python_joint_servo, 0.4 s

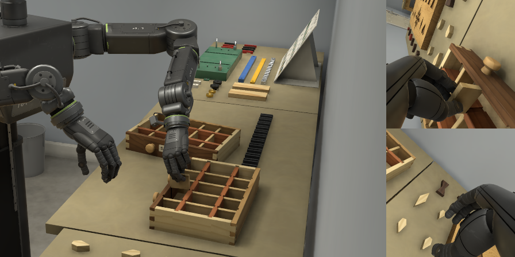R joints 104 68 -95 114 79 -64 34, 522 -255 217, 0 1 -100, 96 27 0, 39, tips 13 14 104, 18 65 106, 3 65 105, -10 65 103, -23 67 91. L joints 96 37 -110 105 69 -34 -5, 540 43 87, 37 9 -92, -20 98 2, 3, tips 13 -32 105, 20 -48 105, 5 -48 105, -8 -34 48, -18 -34 44. Torso joints 729. Base. Camera 1162 -1037 720, -45 81 -38, 87 50 4
right.servo_j([1.820, 1.184, -1.652, 1.991, 1.370, -1.113, 0.601])
right.gripper.move(0.039)
right.move_thumb(0.013, 0.014, 0.104)
right.move_index(0.018, 0.065, 0.106)
right.move_middle(0.003, 0.065, 0.105)
right.move_ring(-0.010, 0.065, 0.103)
right.move_little(-0.023, 0.067, 0.091)
left.servo_j([1.667, 0.639, -1.919, 1.839, 1.213, -0.594, -0.090])
left.gripper.move(0.003)
left.move_thumb(0.013, -0.032, 0.105)
left.move_index(0.020, -0.048, 0.105)
left.move_middle(0.005, -0.048, 0.105)
left.move_ring(-0.008, -0.034, 0.048)
left.move_little(-0.018, -0.034, 0.044)
torso.move(0.729)
base.move(0.000, 0.000, 0.000)

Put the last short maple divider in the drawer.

right.servo_j([1.820, 1.184, -1.652, 1.992, 1.370, -1.113, 0.601])
right.move_thumb(0.012, 0.014, 0.104)
right.move_middle(0.003, 0.064, 0.105)
right.move_ring(-0.010, 0.066, 0.103)
left.servo_j([1.673, 0.626, -1.936, 1.785, 1.368, -0.565, -0.195])
left.gripper.move(0.000)
left.move_thumb(0.015, -0.048, 0.099)
left.move_index(0.018, -0.040, 0.102)
left.move_middle(0.005, -0.039, 0.102)
left.move_ring(-0.008, -0.035, 0.048)
